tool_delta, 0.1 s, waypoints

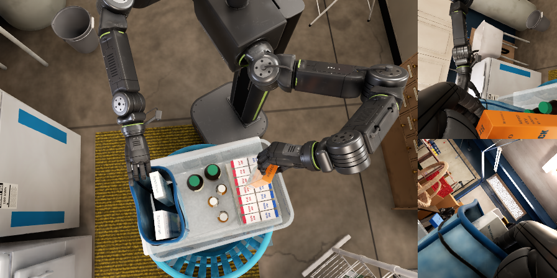R -193 849 106, -2 78 -63, 30 -59 -75, 14, tips 15 21 106, 18 46 104, 4 49 102, -12 56 101, -29 100 76. L 144 737 107, -26 89 -37, 85 4 -52, 18, tips 14 -21 104, 17 -52 106, 4 -52 105, -10 -51 102, -23 -48 92. Camera 2136, -1 97 23, 100 1 0

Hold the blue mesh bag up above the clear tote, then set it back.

R489529455495500501486t500515496i499498499m499495497r501497499l500500500 L475473450505494484486t499482494i500509496m500506497r500502499l500500500
